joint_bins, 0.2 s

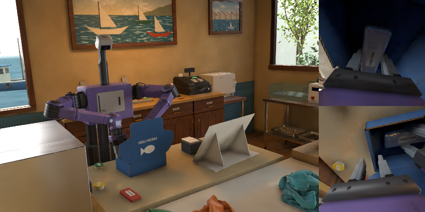R joints 95 42 69 123 -88 -84 109, 438 -108 112, 26 1 -97, -3 100 0, 36. L joints 97 22 54 104 -75 -52 4, 426 20 31, 0 -20 -98, 100 3 0, 54. Torso joints 787. Base. Camera 1896 -823 726, -81 55 -20, 57 82 -5

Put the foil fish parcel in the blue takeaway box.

128 128 128 128 128 128 128 99 127 127 127 126 127 129 128 139 128 128 128 128
